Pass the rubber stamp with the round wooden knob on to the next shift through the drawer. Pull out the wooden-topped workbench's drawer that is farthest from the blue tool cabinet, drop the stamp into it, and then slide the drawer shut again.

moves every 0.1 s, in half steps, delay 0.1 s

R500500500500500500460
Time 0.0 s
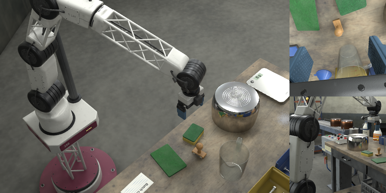C546 R526781498500600500574500568094e394679564

R495504511496498501460
R486510527492492500460
R478518552484486500462
R470526575475480501500
R463530590471476500500
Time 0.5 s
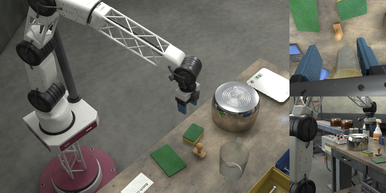C546 R523784505500600491569506572054e391677568

R462534595469474500500
R464536596468476502500
R468538597468476502500
R472542596468474502500
R476544595469474500500
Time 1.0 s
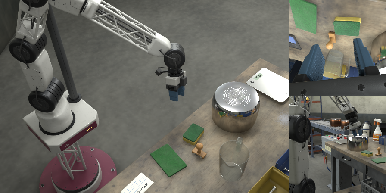C546 R514793530504593464551529581050e379674580

R482550597471474500500
R487552596470474502500
R492556593468476502500
R498560591469476500500
R507562589469474500500
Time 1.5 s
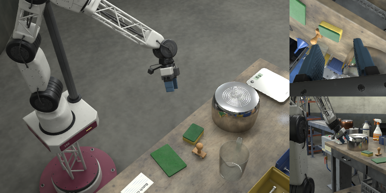C546 R510807555514579441531553579050e376675588

R514566587468474502500
R519572582470474502500
R527576576471474500500
R538578568469474500500
R546582560468474502500
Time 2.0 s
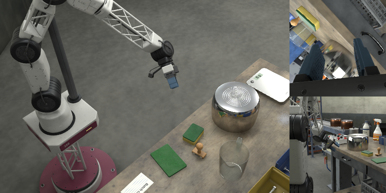C546 R516825577529561426513574566050e391682596

R555582550469474500500
R561584541469474500500
R571582529469474500500
R578582519468474502500
R582578503469474500500e612576522
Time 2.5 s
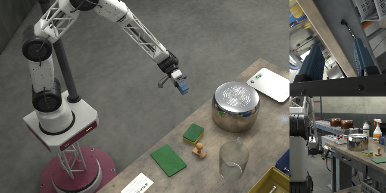C546 R532847588546539420499590544050e417698607

R587572490469474500500
R592562473469474500500
R592552457469474500500
R587540445475478501500
R580528434483486502500
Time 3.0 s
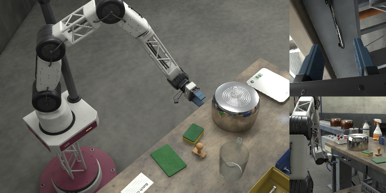C546 R555864582564518425491598516050e444718608

R567516435492494500500
R550510445498498499460
R539504457500500500460
R528504466500500500460
R518502478500500500460
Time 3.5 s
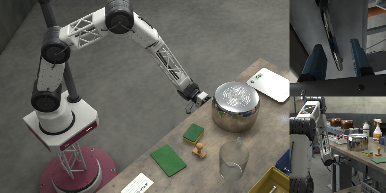C546 R569868569567514427490599510035e454727599

R509500490500500500473
hold
hold
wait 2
R492502506
R482500520
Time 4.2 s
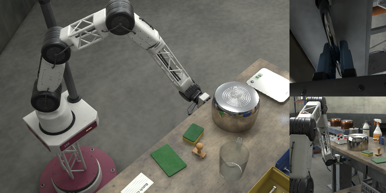C546 R571867568567514427491599511011e455727598

R465500538
R451500553
R439500566
R433500573
R427500578
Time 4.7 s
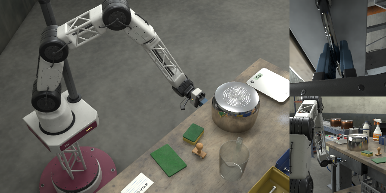C546 R560867579567514427491599511011e451725604

R427500580
R427500578
R428500576
R433500571e473484547
R442500563
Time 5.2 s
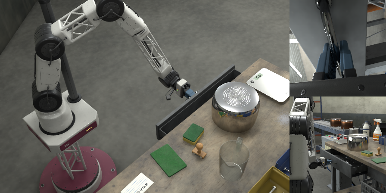C546 R541867600567514427491599511011e442720616

R453500552
R464500540498500501534
R476500527
R485500517499498502500
R494500509
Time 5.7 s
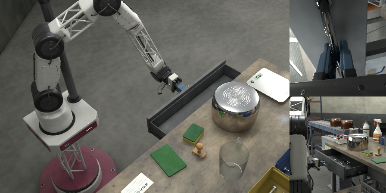C546 R531867611567514427491599511011e437718624

hold
hold
hold
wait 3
Re487506494
Re477512492
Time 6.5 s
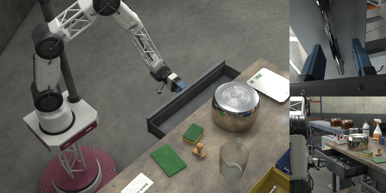C546 R531867611567514427490599510045e436718625

Re475514491
Re475512491
Re473514491
Re473514491
Re473514491
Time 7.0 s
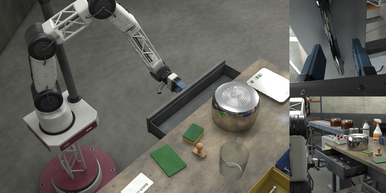C546 R531867611567514427490599510045e430721623

Re473514491
Re473516491
Re472518490
Re472518490
Re472518490
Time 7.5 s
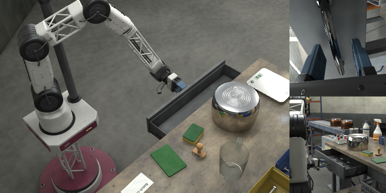C546 R531867611567514427490599510045e423725620

Re472518490
Re472520490
Re472520490
Re472520490
Re470522488
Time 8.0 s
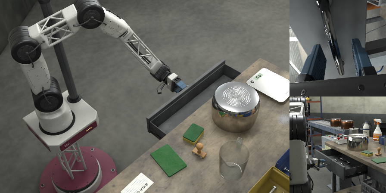C546 R530867611567514427490599510045e416730617

R497498503e472520490
R483496516e473508499
R469490531
R456478542506502502500
R451462543511504505500
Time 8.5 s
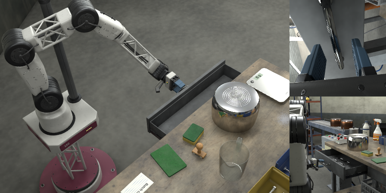C546 R528867614567514427490599510045e408733617

R462434525519506507500
R475416500522508510500
R486404482524510511500
R490406468524510511500
R496410447526510511500
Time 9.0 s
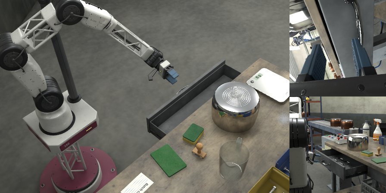C546 R519849619562530427485595526045e392718612

R500422423526510511517
R505436410526508511500
R508448403526508511500
R509456397526510511500
R512464395526510511500
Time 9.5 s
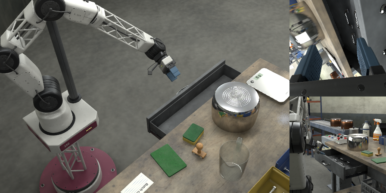C546 R519830599552552433479585549062e377704600

R512472393525510513500
R513476392525510513500
R515476392526510511500
R515476392526508511500
R513478392526508511500
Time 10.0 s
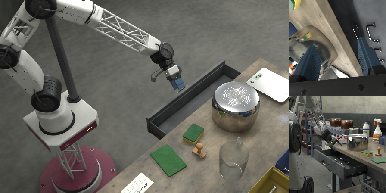C546 R522823571540572443476568569062e375695592

R513478392526510511500
R515478392526510511500
R515476392526508511500
R514476394526508511500
R512476393526510511500
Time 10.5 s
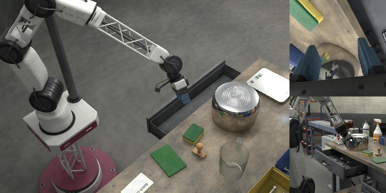C546 R525817542529587460477547585062e381689584

R512480393526510511500
R513482392524508511500
R513486392524508513500
R513492392525510513500
R513496392526510511500
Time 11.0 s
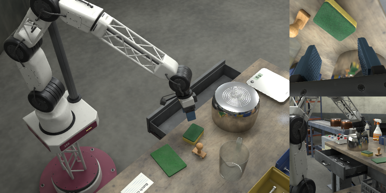C546 R528812514517596480480523595062e391688572

R510500393524508511500
R508504403520506510500
R508508417517506507500
R506506438509504505500
R503508459
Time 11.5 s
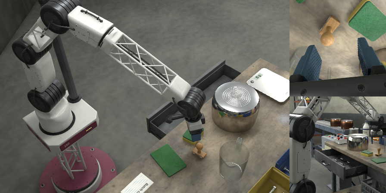C546 R530812488508600500486501599062e404693556

R503502480
hold
hold
R500500500
hold
R504510501
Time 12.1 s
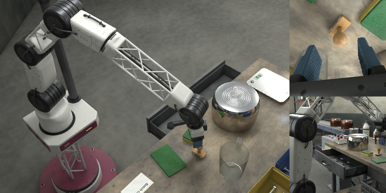C546 R531812482507600501487500599062e406694553

R512522503
R519540505
R523556506
R519564505
R512558503501500498460
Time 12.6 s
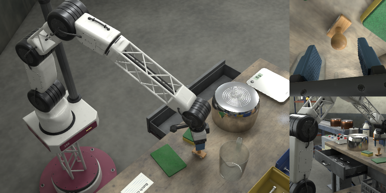C546 R534820483507600501487500599062e411698551

R506544502501500498460
R502532501500500500460
R502518501
R500508500500500500460
R500502500500500500460
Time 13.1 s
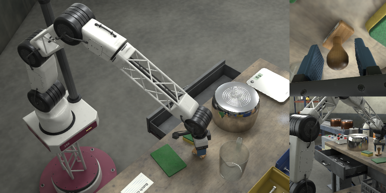C546 R536831484507600501487500599047e415701549

R500500500500500500468
hold
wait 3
R500478500
R499454502
R499428512500496500500
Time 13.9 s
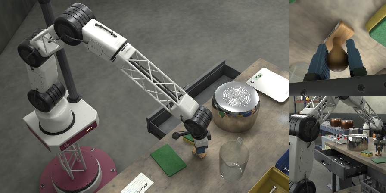C546 R536830484507600501487500599030e415701549

R495418528500490500500
R489428557500484500500e456474540
R484454583500482500500
R481482603500480500500
R481496611500478500500
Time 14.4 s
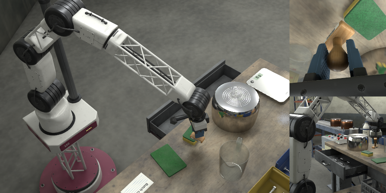C546 R534813495507600501477500597030e405694558

R480506615502476501500
R478506614502478501500
R478504614502478501500
R480504615500478500500
R480508613500478500500
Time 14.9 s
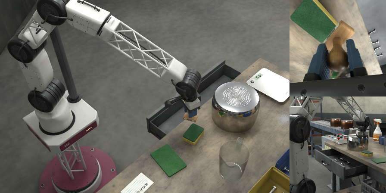C546 R529813524507600503458500591030e396689570

R478514612502478501500
R481532603502478501500
R483550593500478500500
R487574573500478500500
R489592555500480500500
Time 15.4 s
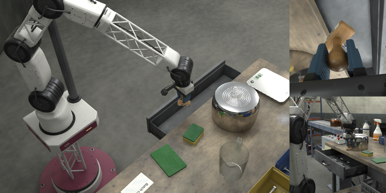C546 R524820552506600504440500580030e391688579

R493606535502486501500
R497610520
R497614510
R499612504
R500602500
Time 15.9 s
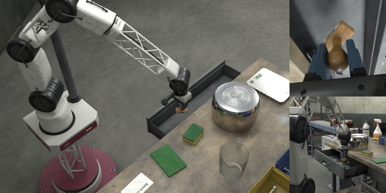C546 R523847561505600505432500574029e403695579

R500586500
R498562499
R500542500
R500528500
R500522500
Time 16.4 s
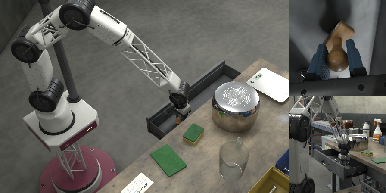C546 R523867561505600505432500574029e415703577

hold
hold
hold
R500500500
hold
hold
hold
R500500500500500500525
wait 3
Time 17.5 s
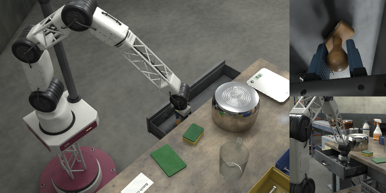C546 R523869561505600505432500574029e416704577

hold
hold
R500494500
R498476499
R498452501498500499500
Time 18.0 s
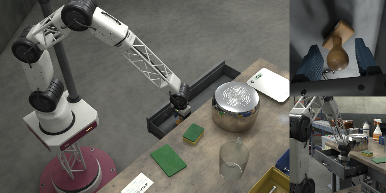C546 R523869561505600505432500574054e416704577

R499424504497500497500
R495408511491500494500
R484408529485500488500
R471424552478502482460
R461448575477502479460
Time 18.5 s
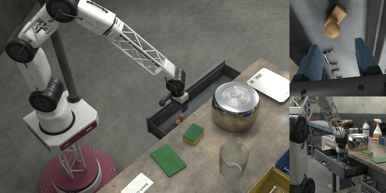C546 R521850564510599499433508574054e401695581

R454474587477500479460
R448494592476500481500
R451512588476502481460
R458538578477502479468e453534527
R467562560477500479500e471556521
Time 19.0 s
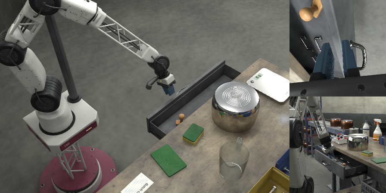C546 R508845588529592475438539569015e381691592

R482586535477500479500e493574519
R493596512479502480500e508586515
R503594497480502482500e514590510
R512576485482500483500e515582506
R524548473483500485500
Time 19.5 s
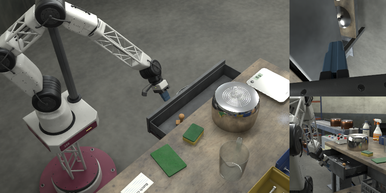C546 R505865594543580458447559560000e379710596

R532522467487500488500
R530508467490500491500
R527502470490500491500
R530500467489502489500
R539500457485502486500
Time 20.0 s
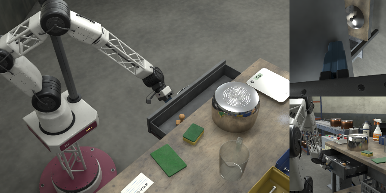C546 R513872586551569449454572551000e382721596

R553500442478500482500e535534495
R567500429473500476500e548540492
R573498422472502474500
R573498422470502473500
R573500422468502473500
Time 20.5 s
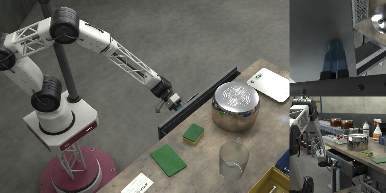C546 R528872569561546435470589535000e391732594

R573500422471502476500
R570500426478500482500
R562500432485500488500
R550500445e551514481
R541500457e552494483
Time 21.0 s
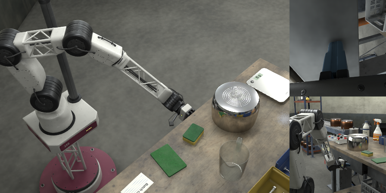C546 R545872551566521428485598516000e404747589

R529500468e543488487
R520500479e532492490
R514502485e525492492
R511500489e520492495
Re511496497
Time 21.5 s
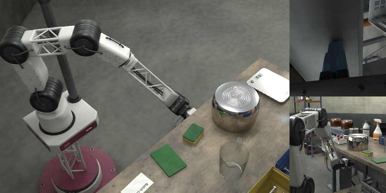C546 R552872544566521428486598516000e414745586

hold
R501500498
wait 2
R492500508e505488503
R480498520500500500540e508474508
R463494538500500500540e494470515
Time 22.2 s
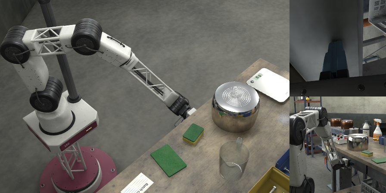C546 R551872545566521428486598515000e415744586

R451492553500500500540
R442490563500500500540
R439490566500500500540
R445490560500500500540
R453490552500500500535
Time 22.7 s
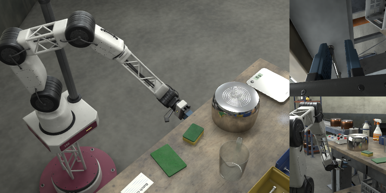C546 R537870560566521428486598515032e409737591

R465494538
R474496526
R486496513
hold
R499502502
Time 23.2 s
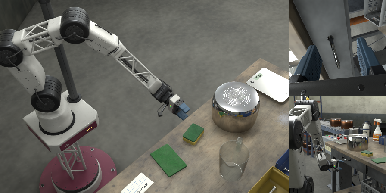C546 R530868567566521428486598515060e402733595

hold
hold
hold
hold
hold
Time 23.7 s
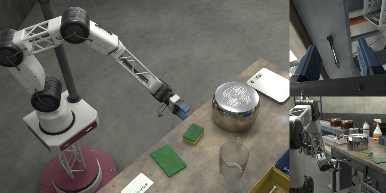C546 R530868567566521428486598515060e403733595

hold
hold
hold
hold
hold
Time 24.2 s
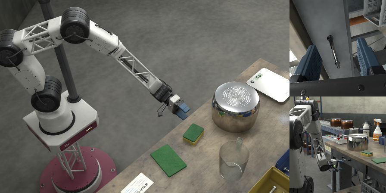C546 R530868567566521428486598516060e403733595

done
